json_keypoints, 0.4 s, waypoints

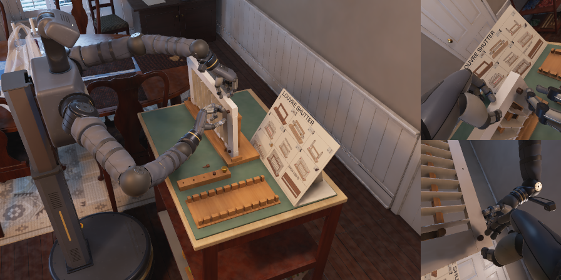R 585 -257 273, 100 -2 -5, 4 71 71, 23, tips 15 28 125, 24 66 126, 6 66 126, -10 40 66, -21 39 59. L 638 -191 314, 2 -2 -100, -89 46 -3, 10, tips 16 -23 124, 18 -52 120, 6 -43 74, -10 -40 66, -22 -39 59. Base. Camera 47 -1435 1191, 30 72 -63, 92 -39 -1
{"right": {"points": [465.0, -254.7, 279.0, 583.9, -271.8, 258.3, 585.8, -241.5, 288.6], "thumb": [15.0, 27.9, 124.7], "index": [23.8, 66.0, 125.8], "middle": [6.1, 65.6, 125.5], "ring": [-10.0, 40.1, 65.9], "little": [-21.4, 38.7, 59.2]}, "left": {"points": [635.9, -188.3, 434.4, 625.0, -183.6, 314.1, 651.5, -197.5, 314.9], "thumb": [16.0, -22.7, 124.5], "index": [18.0, -51.9, 120.1], "middle": [6.4, -43.4, 74.4], "ring": [-9.9, -40.1, 65.9], "little": [-21.7, -39.1, 59.0]}, "base": [0.0, 0.0, 0.000]}

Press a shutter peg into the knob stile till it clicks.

{"right": {"points": [468.1, -254.9, 277.1, 587.0, -271.9, 256.0, 588.9, -241.5, 286.4], "thumb": [15.1, 27.9, 124.7], "index": [23.6, 66.0, 125.6], "middle": [6.0, 65.5, 125.6], "ring": [-10.1, 40.0, 65.6], "little": [-20.6, 38.8, 58.9]}, "left": {"points": [640.4, -187.7, 418.3, 622.2, -177.9, 298.3, 659.2, -197.2, 298.3], "thumb": [14.2, -23.6, 124.5], "index": [13.3, -78.7, 127.4], "middle": [6.4, -43.3, 74.2], "ring": [-9.9, -40.0, 66.2], "little": [-21.4, -39.2, 59.1]}, "base": [-0.1, 0.0, 0.000]}
